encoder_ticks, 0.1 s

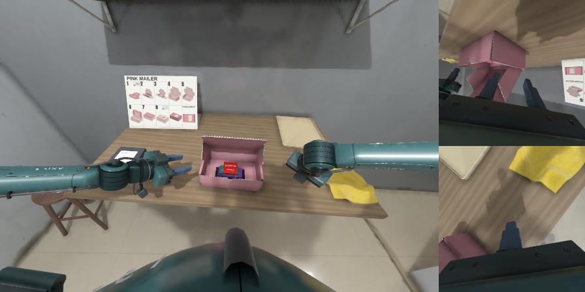R joints 102 49 -121 120 -124 75 123, 465 -252 90, 42 -25 -87, -65 -75 -10, 0. L joints 89 72 -119 128 -4 -17 73, 453 172 123, 67 -58 -45, 70 69 15, 51. Torso joints 380. Base. Head 6 41. Camera 113 8 516, 75 7 -66, 10 -100 0
3206,2605,671,3415,632,2903,3442,0,3058,2871,689,3502,1997,1850,2873,51,380,0,0,2048,2112,2518

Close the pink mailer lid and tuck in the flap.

3167,2585,743,3286,873,2854,3422,0,3062,2853,709,3399,1959,2077,2830,51,381,0,0,2048,2112,2518
